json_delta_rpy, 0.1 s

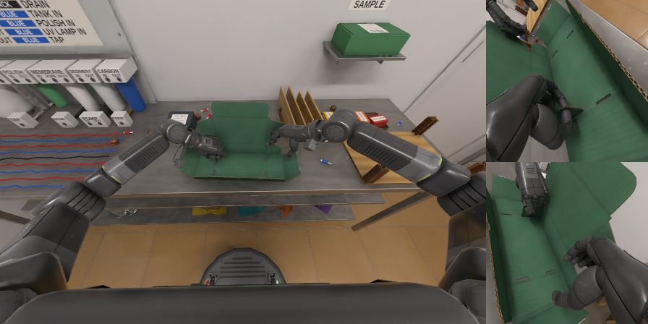R 481 -148 110, 2 18 -98, 72 68 14, 56, tips 15 13 124, 21 82 125, 5 85 125, -12 87 121, -27 89 109. L 513 107 29, 27 0 -96, -4 100 -1, 0, tips 18 -40 105, 19 -55 106, 7 -46 61, -10 -43 56, -22 -42 51. Base. Head -1 51. Camera 84 -2 575, 59 -1 -80, -2 -100 0

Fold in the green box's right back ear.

{"right": {"position": {"x": 5.7, "y": -8.6, "z": 0.2}, "rotation": {"roll": 0.6, "pitch": 0.1, "yaw": -4.0}, "grip": 0.66}, "left": {"position": {"x": -0.3, "y": -0.3, "z": 0.2}}}
